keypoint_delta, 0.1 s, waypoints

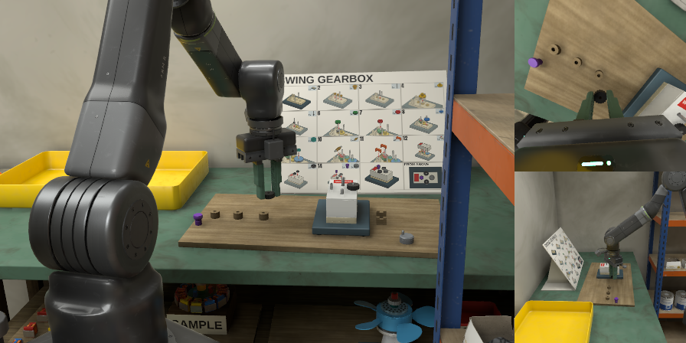R 6 386 1111, 0 100 0, 91 0 41, 23. Base. Camera 467, -1 30 96, 100 4 0

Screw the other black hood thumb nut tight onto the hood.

R550480500525500484475500516 B500500500
